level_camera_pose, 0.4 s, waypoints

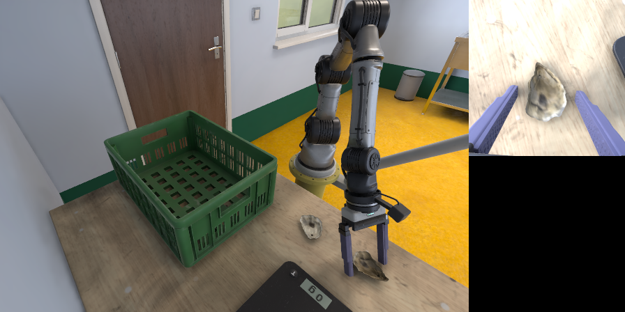R 288 519 297, 13 89 -43, -96 0 -30, 80. Camera 536, -1 59 81, 100 1 0
R572630324513589457404500470080

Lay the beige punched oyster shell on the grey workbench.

R572614326513589457404500471080
